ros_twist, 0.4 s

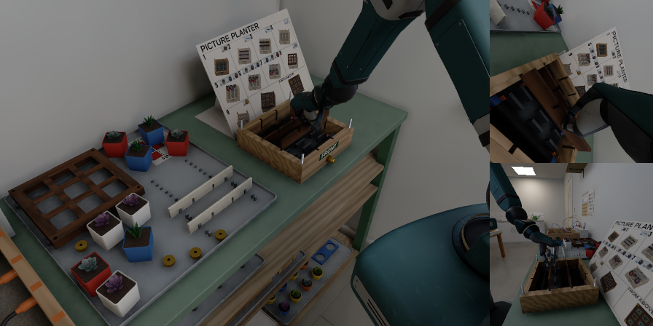R 671 -19 100, 21 -33 -92, 91 41 5, 0, tips 15 38 124, 16 54 126, 6 45 62. Base. Camera -133 456 730, 72 -26 -65, -34 -94 -1

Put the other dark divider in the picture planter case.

twist: {linear: {x: -0.002, y: 0.002, z: -0.014}, angular: {x: 0.00, y: 0.00, z: 0.00}}
gripper: {position: 0.000}
thumb: {thumb_x: 0.000, thumb_y: 0.000, thumb_z: 0.000}
index: {index_x: 0.000, index_y: 0.000, index_z: 0.000}
middle: {middle_x: 0.000, middle_y: 0.000, middle_z: 0.000}
cmd_vel: {linear: {x: 0.000, y: 0.000}, angular: {z: 0.000}}
